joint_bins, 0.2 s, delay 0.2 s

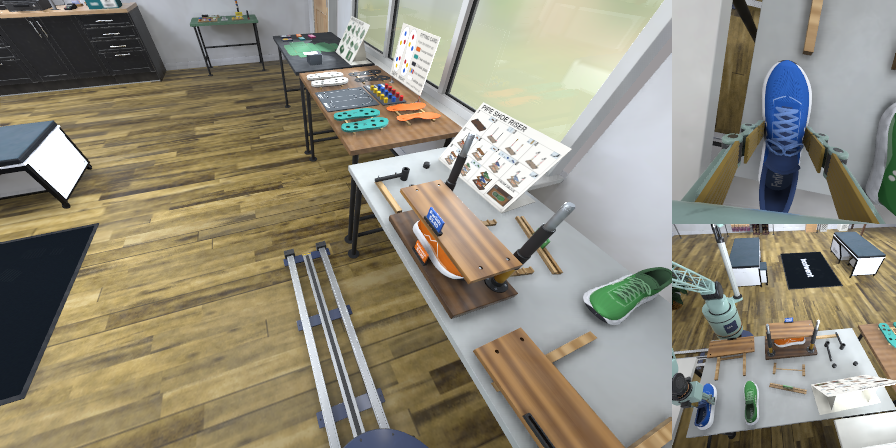R joints 34 44 101 -1 35 -3, 680 -442 73, -1 0 -100, 51 86 -1, 77. Torso joints 23. Base. Head 37 48. Camera 42 258 731, 53 41 -74, 61 -80 0

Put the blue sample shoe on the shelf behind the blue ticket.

123 117 142 128 123 107 98 128 128 128 128 128 128
